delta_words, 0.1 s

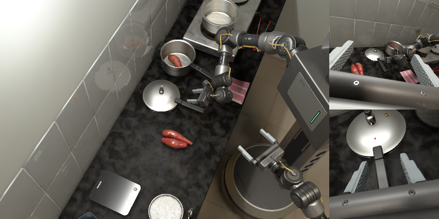R 184 1726 1056, -70 62 35, 45 0 89, 60. L 379 1353 620, -60 10 80, 80 -4 60, 110. Camera 2666, 2 87 49, 100 -2 0

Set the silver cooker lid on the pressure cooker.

R left 3 down 11 near 19 ccw 1 L away 1
